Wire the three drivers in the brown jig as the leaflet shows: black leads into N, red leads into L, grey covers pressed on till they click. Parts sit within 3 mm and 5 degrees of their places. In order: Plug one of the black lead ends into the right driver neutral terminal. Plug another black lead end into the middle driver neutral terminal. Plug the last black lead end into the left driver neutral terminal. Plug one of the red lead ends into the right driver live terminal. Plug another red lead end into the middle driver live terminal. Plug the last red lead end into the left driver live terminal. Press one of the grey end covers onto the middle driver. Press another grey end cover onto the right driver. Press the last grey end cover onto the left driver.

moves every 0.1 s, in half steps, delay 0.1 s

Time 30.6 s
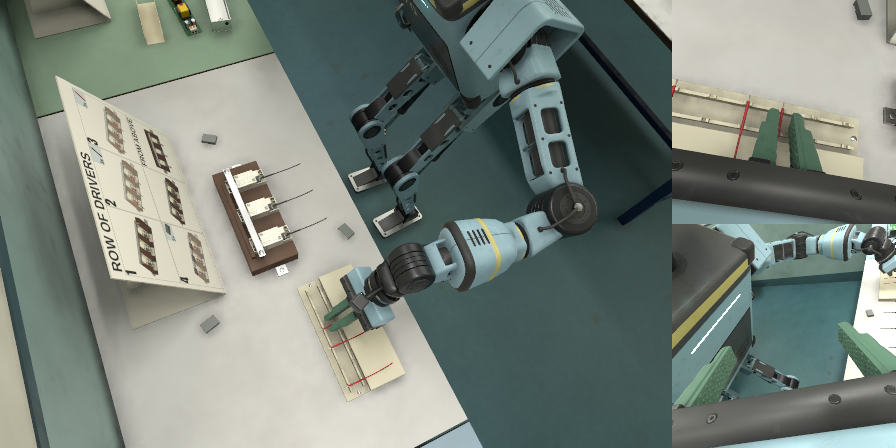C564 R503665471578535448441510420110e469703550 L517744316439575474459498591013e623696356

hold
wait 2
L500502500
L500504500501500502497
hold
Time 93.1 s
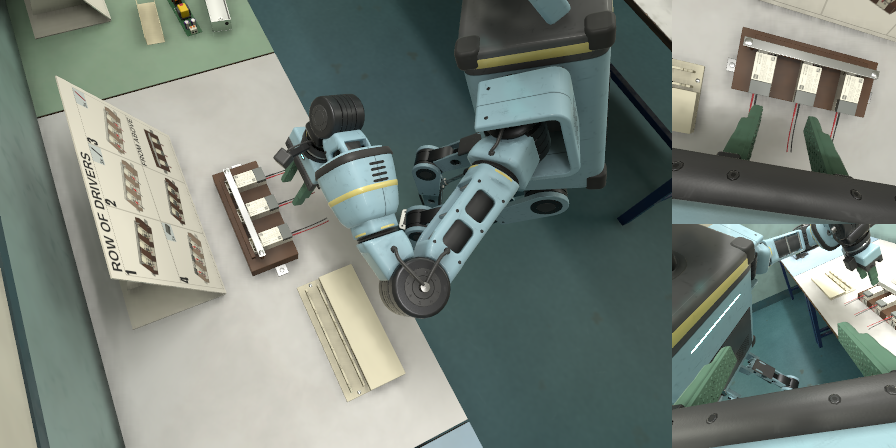C564 R539665474528535411404510474110e562703557 L498715374466593486459499591046e549688315

done
